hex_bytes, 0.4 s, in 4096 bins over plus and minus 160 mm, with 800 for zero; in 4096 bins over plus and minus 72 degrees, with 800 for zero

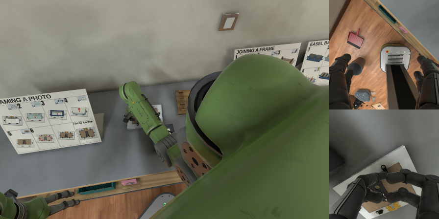R -148 769 460, 0 100 0, -90 0 43, 0, tips 1 0 146, 18 11 108, -18 11 108, -18 -11 108. L -352 599 5, 0 100 0, 67 0 75, 126, tips 18 74 147, 18 -74 147, -18 -74 147, -18 74 147. Base. Head -48 55. Camera 804, 0 82 58, 100 0 0

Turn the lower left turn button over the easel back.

7F9809807800800800FFF7FD80A80D800800800800800800800800800800800800800800800000800800800800800800800800800800800800800800800800800
